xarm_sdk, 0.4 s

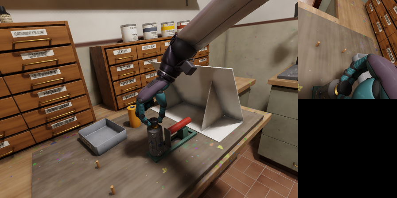R 494 57 1024, 0 -2 -100, 48 88 -1, 22, tips 15 27 124, 24 64 125, 6 63 125, -10 43 56, -22 42 51. Base. Camera 164 295 1266, 76 -53 -38, -61 -79 -11
arm.set_servo_cartesian([494.5, 57.3, 1024.1, -179.2, 0.5, 151.1])
arm.set_gripper_position(194)
arm.move_thumb(15.2, 26.8, 124.2)
arm.move_index(23.8, 63.8, 125.3)
arm.move_middle(6.2, 63.4, 124.7)
arm.move_ring(-10.0, 43.2, 55.8)
arm.move_little(-21.9, 41.7, 50.7)
base.move(0.0, 0.0, 0.0)

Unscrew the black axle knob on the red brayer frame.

arm.set_servo_cartesian([494.8, 57.2, 1022.4, -180.0, 0.0, 213.7])
arm.set_gripper_position(60)
arm.move_thumb(17.1, 43.2, 119.9)
arm.move_index(22.8, 54.7, 123.3)
arm.move_middle(6.2, 57.4, 122.7)
arm.move_ring(-10.2, 43.5, 55.7)
arm.move_little(-21.2, 40.9, 51.2)
base.move(0.0, -0.1, 0.0)
